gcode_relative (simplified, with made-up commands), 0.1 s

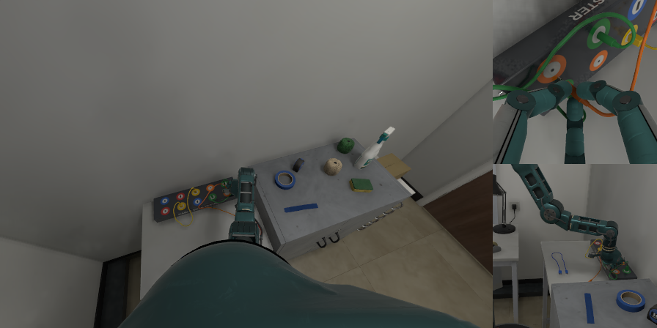R 573 -26 98, 49 51 -70, 51 49 71, 7, tips 0 -13 155, 10 6 153, -10 6 153. Base. Camera 103 -18 912, 59 -14 -79, -23 -97 0

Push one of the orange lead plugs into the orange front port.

G91 G1 X1.8 Y2.2 Z-4.0 A-2.2 B1.4 C0.0 S17.3
